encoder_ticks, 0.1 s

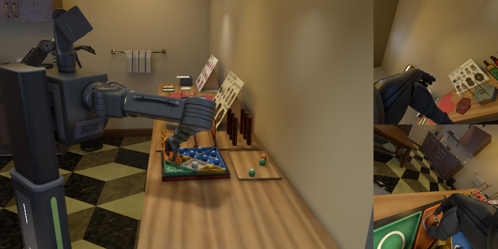R joints 89 73 -117 124 102 -33 -43, 373 -189 41, 1 6 -100, 21 98 6, 12, tips 13 22 104, 13 56 105, 5 38 53, -8 36 47, -18 35 42. L joints 141 114 -98 119 106 -58 -11, 397 430 397, 61 -22 -76, -72 26 -64, 81, tips 13 10 103, 18 -89 104, 3 -90 105, -11 -90 102, -24 -88 86. Torso joints 685. Base. Camera -541 -1108 606, 70 64 -31, 67 -74 0
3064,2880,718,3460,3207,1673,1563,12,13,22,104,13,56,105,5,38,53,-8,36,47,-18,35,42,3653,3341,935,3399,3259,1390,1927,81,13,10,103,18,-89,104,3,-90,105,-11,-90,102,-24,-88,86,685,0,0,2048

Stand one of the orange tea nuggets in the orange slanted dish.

3063,2881,718,3460,3206,1674,1563,12,13,21,104,13,57,105,5,38,53,-8,35,47,-18,35,42,3653,3341,935,3399,3259,1390,1927,81,13,10,103,18,-89,104,3,-90,105,-11,-90,102,-24,-88,86,685,0,0,2048
